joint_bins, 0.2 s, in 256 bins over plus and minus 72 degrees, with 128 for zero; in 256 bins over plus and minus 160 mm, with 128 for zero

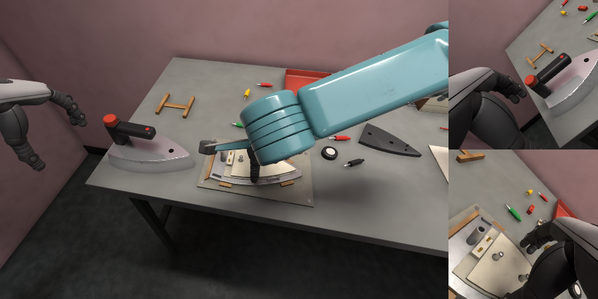R joints 119 27 -107 129 60 -94 121, 480 -107 836, 0 -2 -100, 95 -32 0, 80, tips 15 -1 124, 24 95 125, 7 94 125. L joints 98 70 -62 134 75 -80 46, 480 244 938, 0 0 -100, -96 29 0, 84, tips 15 3 124, 24 -96 125, 7 -97 125. Torso joints 157. Base. Camera 214 -8 1203, 63 -7 -77, -10 -99 0

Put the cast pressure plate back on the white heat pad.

129 129 129 128 130 127 127 217 128 130 129 128 127 128 128 128 128 128 128 128 128 128 128 128 223 128 128 128 128 128 128 128 128 128 128 128 128 128
